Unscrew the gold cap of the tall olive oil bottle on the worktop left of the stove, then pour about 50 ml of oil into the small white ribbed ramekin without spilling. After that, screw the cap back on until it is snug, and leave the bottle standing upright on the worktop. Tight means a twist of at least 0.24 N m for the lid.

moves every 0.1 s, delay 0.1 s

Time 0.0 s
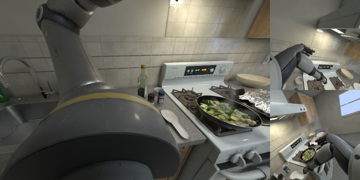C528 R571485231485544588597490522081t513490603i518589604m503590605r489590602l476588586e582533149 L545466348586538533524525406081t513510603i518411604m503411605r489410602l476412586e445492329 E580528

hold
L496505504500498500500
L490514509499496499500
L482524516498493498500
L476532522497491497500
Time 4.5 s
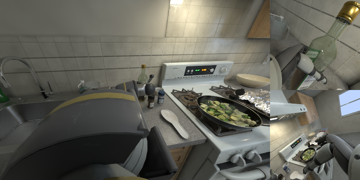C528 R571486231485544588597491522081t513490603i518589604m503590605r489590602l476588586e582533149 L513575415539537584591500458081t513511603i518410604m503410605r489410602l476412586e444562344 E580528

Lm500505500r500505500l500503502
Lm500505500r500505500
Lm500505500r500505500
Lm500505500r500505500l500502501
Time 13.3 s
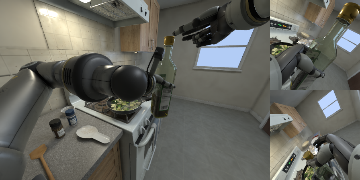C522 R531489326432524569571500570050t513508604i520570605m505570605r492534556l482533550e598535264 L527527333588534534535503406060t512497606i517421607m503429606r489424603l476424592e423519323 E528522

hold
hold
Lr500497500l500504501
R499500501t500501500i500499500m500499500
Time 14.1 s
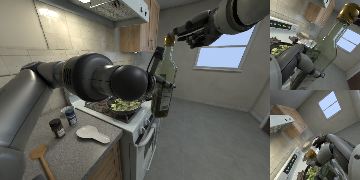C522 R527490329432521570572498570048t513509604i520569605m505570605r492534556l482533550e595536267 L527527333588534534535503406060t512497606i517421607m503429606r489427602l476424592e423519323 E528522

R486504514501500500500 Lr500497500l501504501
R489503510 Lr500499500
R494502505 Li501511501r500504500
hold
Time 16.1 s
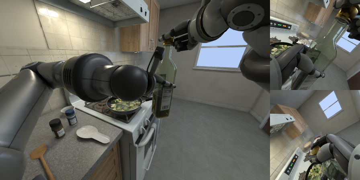C522 R522492334432521571572498570017t513523605i520551606m505552606r492534555l482533550e592536270 L527527333588534534535503406060t513498606i517421607m503429606r489425603l476425592e423520323 E528522

Rt501516495i498490496m500493496r500500499l500500499
Rt503531486i497483493m499486492r500500497l501500498 Lr500505500
Rt505538479i496479490m499481489 Lr500498500
Rt504533483i497483492m499485492r500500498l501500498
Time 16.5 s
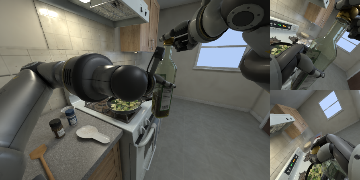C522 R522492334432521570572498570008t514527603i520547604m505548604r492535552l482533548e592536270 L527527333588534534535503406060t513498606i517421607m503429606r489427603l476425592e423519323 E528522

Rt504534481i496483492m500485491r500501498l501500498
Rm500485491 Lr500503500
Ri495485493r500501498l500500498 Lr500505500
R500499499499499500500l500500498
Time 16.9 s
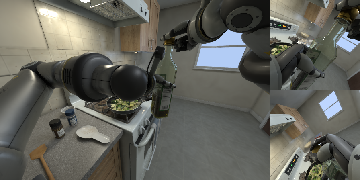C522 R522492334432520570571497570004t514530602i522544603m504548604r491538550l483533546e592536270 L527527333588534533535503406060t512498606i518422607m503429606r489427603l476425592e423519323 E528522

R501499499499496500500 L500499500499503500500r500497500
R501499499499492500500 L499499501500506500500
R500499499499487500500 L499499501500509500500
R500499498499484499500r500499499l500501499 L499499501500512501500r501505499
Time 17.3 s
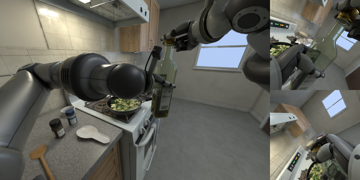C522 R522492334425520563563496577004t515531602i521546604m504548604r491538549l483533545e593539268 L527527333590535527528503404060t513498606i518422607m503429606r489424603l476425592e420521322 E528522

R501499498499482499500e505511496 L499499501500513501500
R500499498499481499500 L498499500500514500500r500504500
R500499498499481499500 L498499501500514500500r500497500
R500499498499481499500 L499499501499514500500
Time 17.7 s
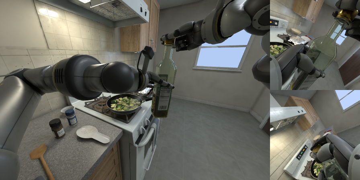C522 R521492333412521542542496591004t515531602i521547604m504548604r491538549l482534544e595544267 L527527333593536510510503401060t513498606i517422607m503429606r490427602l476426592e412525319 E528522

R501499497499481499500 L499499501499514500500
R501500498499481499500 L499499501500514500500r500502500l501503501
R501499498499482499500 L498499502500513501500r500504500e487503492
R501500498499482498500 L499499501500513501500
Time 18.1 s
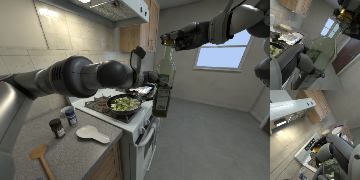C522 R521492332404522518517495598004t515531602i521547604m504548604r491538549l482534544e595546267 L527527333593537492490502400060t513498606i518422607m503429606r490426602l477425592e407528316 E528522

R501499498499485498500 L499498501500511500500r500498500
R500499498499488499500 L499499501500508500500
R500499498499493499500 L498498501500505500500
Lr500502500l500504501
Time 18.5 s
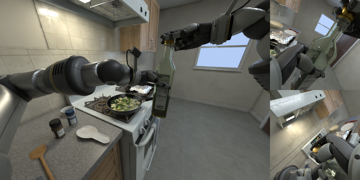C522 R521492331403522501500494600004t515531602i521547604m504548604r491538549l482534544e593548269 L527527332591537481478502402060t513498606i518422607m503429606r490425602l477425592e405528314 E528522

Lr500504500
L499499500
Rt503529484m500485491 Lr500498500l500503501
Rt501519491i497492496m500493495r500499500l500500501
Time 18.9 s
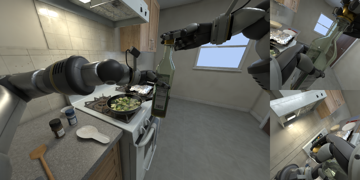C522 R521491331403522501500494600004t515531602i521547604m504548604r491538549l482534544e592548269 L527527332591537480478502402060t512498606i518422607m503429606r490426602l476425592e404529314 E528522

Rt499495501i499510501m501510500r500497503
Rt498478503i500521502m501520501r500496506l500500504 Lr500502500l501504501
Rt498474502i501522501m501522501r500496505l500499503 Lr500504500
Rt499478501i499519500m501517501r500498504
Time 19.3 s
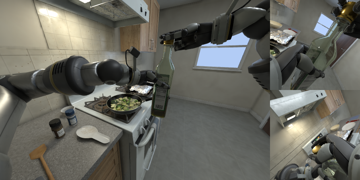C522 R521491331403523501500495600038t513515605i521564606m505566605r491534554l482533547e593547269 L526527333591536481478502402060t512498606i518421607m503429606r490426602l476425592e404529314 E528522

Rt500491500i499508499m500507500r500499503l500500501 Lr500499500l500504501
Rt500498500i499502500m500501500r500499503l500500501
Rt500501500l500500501
Rr500500502l500500501 Lr500501500l500503501
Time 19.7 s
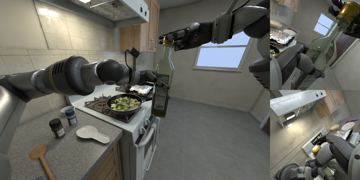C522 R521491331403523501500496600054t513506604i520572605m505572605r491533556l482533548e593547269 L526527333591536480478502402060t512498606i517421607m503429606r490425602l476425592e404529314 E528522

Rl501500501
Rl501500501
R501500500
R507499499l500500501 L500499500502500502500
R515498499498500500500r501500500 L501499501504500503500
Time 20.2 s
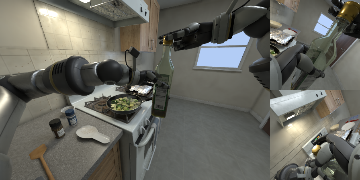C522 R522491331403524501500496600053t513507604i520572605m505572605r491533557l482533549e593547269 L526527333591536480478502402060t512498606i517421607m503429606r490426602l476425592e404529314 E528522

R523498498490499502500r500500499 L501499502505500503500
R528499498480498505500 L501499503506500503500
R531502498469500507500r500501498 L501500504507500504500
R529505498461502507500 L501500504508499504500t502467498r500499500l501504501
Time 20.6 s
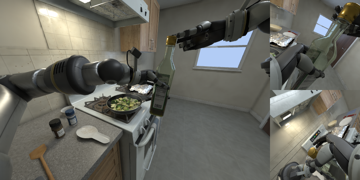C522 R532491330402518495498516599053t513507604i520572605m505572605r492533557l482533550e596543266 L527527334589542483478509403060t512498606i517421607m503429606r490426602l476425592e405528315 E528522

R523507496458505507500 L501501503508499505500
R516507493458508506500 L501501503508500505500e503495501
R511508490458511505500 L501502504508500505500t503467498r500502500
R509508488457514505500 L501501504508500504500
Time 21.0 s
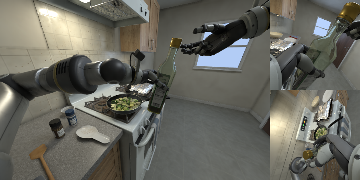C522 R541493328400505497501570571053t513507604i520572605m505572605r492534555l482533550e599535263 L527529336586549489477518404060t512498606i517421607m503429606r490425602l476425592e407527315 E528522

R507507487458517505500 L502502503508500504500
R506506485459520504500 L502502504509500505500r500499500l500503501
R504505484459522503500 L502502503509500505500
R504504483460525503500 L501501503509500505500
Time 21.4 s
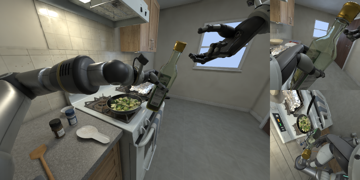C522 R544497323402503521507598516053t513507604i520572605m505572605r492534555l482533550e602529259 L528530338583556495476528407060t513498606i517421607m503429606r490426602l476425592e408526316 E528522

R502503483461527504500 L501502502509500505500
R501503484461529504500 L502503503510500505500t501467498i500511501r500501500
R499503485462530504500 L503503502510500505500
R497503487463531504500 L502503503509500505500e503495501
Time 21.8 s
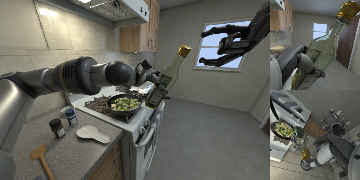C522 R545499318417520552496591458053t513507604i520572605m505572605r492534555l482533550e604522255 L529532339579561503473539412059t514498606i517423607m503429606r490426602l476426592e410526318 E528522

R496504489464532505500 L502503502509500505500
R496504491465533506500 L502503501510500505500t500467498r500499500l501503501
R496503495466534506500 L502504501508500504500
R495500498467533506500 L501502501506500503500
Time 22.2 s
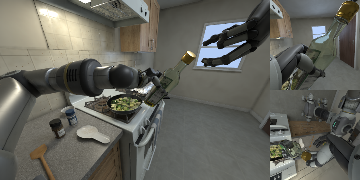C522 R545501314444547568462558428053t513507604i520572605m505572605r492534555l482533550e604516252 L530534341575566511470548418059t514497606i517424607m503429606r490426602l476426592e412526319 E528522

R493497500471529506500 L500500500t499467498r500501500
R494496502477524506500
R496497503484518505500
R498498502489512504500
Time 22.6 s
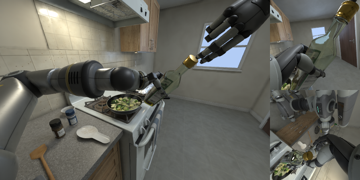C522 R543501314466570563430525433053t513507604i520572605m505572605r492534555l482533550e602512252 L530535341574566514470550419059t514497606i517423607m503429606r490426602l476426592e412526319 E528522

R499499501494506502500 Lt498467498r500499500
hold
hold
R500500499 Lt497467498r500501500
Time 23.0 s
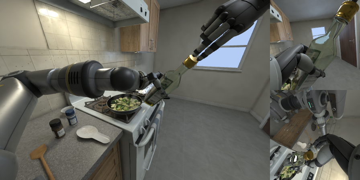C522 R543501315469574560424519438053t513507604i520572605m505572605r492534555l482533550e601511252 L530535341574566514470550419059t514497606i517423607m503429607r490425602l476426592e412526319 E528522

R499500500
R497502504499500499500
R495505509497499498500
R495508511497499498500 L499499500
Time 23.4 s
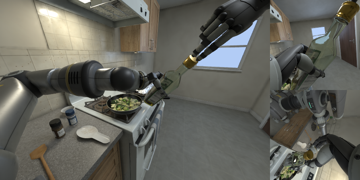C522 R542502316469574559424519437053t513507604i520572605m505572605r492534555l482533550e599511254 L530535341574566514470550419059t513497606i517423607m503429607r490426602l476425592e412526319 E528522

R495509510498499499500
R496508507
R497507505
R498504503
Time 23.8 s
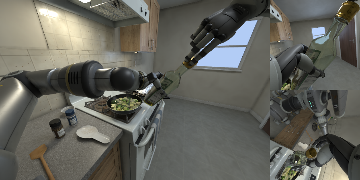C522 R540505320469576557426518436053t513507604i520572605m505572605r492534555l482533550e597512257 L530535341574566514470550419059t513497606i517423607m503429607r490426602l476425592e412526319 E528522

hold
hold
hold
hold
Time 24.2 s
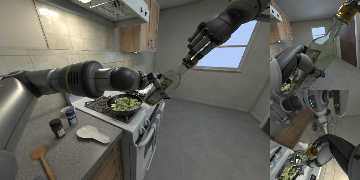C522 R540506320469576557426518436053t513507604i520572605m505572605r492534555l482533550e597512257 L530535341574566514470550419059t513497606i517423607m503429607r490426602l476425592e412526319 E528522

Rt500502500i500499500m500498500
Rt500506500i500495500m500495500
Rt500509500i500492500m500492500
Rt500511500i500490500m500490500
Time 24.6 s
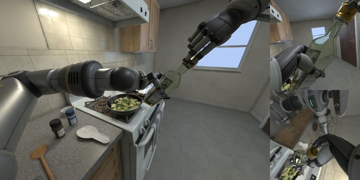C522 R540506320469576557426518436047t513510604i520569605m505569605r492534555l482533550e597512257 L530535341574566514470550419059t513497606i517423607m503429607r490426602l476425592e412526319 E528522

Rt500511500i500489500m500489500
Rt500510500 Lt497467498i502509502m501515497r500499500
Rt500508498i499496499m500496498r500500499l500500499
Rt502522492i498489496m500490495r500500497l500500498
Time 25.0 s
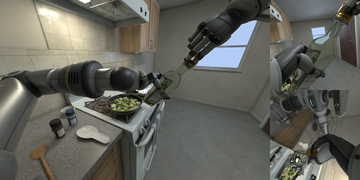C522 R540506320469576557426518436028t513519605i520560606m505560606r492534555l482533550e597512257 L530535341574566514470550419061t513498606i517419607m503429607r490426602l476426592e412526319 E528522

Rt504535484i498482494m499482492 Lt497467497m500514497r500502500
Rt504535483i498480493m499481492l501500498
Rt504536482i497477492m499479491r500500498l501501498
Rm500479491r500500498 Lr500498500l500502501
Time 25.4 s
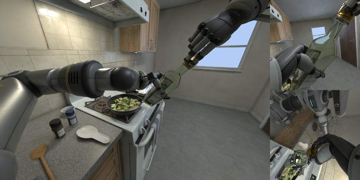C522 R540506320469576557425518436024t514523604i521559605m504559605r492534553l482533548e597512257 L530535341574566513470550419062t513498606i518417606m503429607r490427602l476426592e412526319 E528522

Rr500500498l500500498
Rr499500498l500500498
Lt497467498r500502500
Rr500500498l500500498
